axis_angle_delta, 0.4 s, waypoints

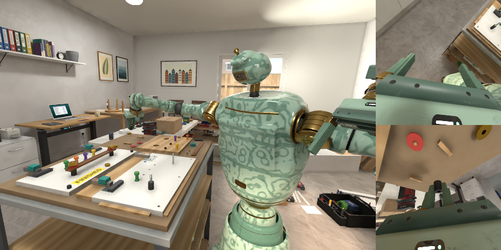R 405 -685 128, 4 -54 -84, 100 6 0, 18. L 369 372 254, 54 -22 -81, -38 -92 -1, 110. Base. Camera 798 458 376, -58 -79 -20, -81 59 2

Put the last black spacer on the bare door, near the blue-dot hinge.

right position: 2.3 15.6 0.1; rotation: 0.16 0.05 0.99 2.8; gripper: 0.0
left position: 0.0 0.0 0.0; rotation: -0.97 -0.02 -0.23 0.1
base: 0.0 0.0 0.0
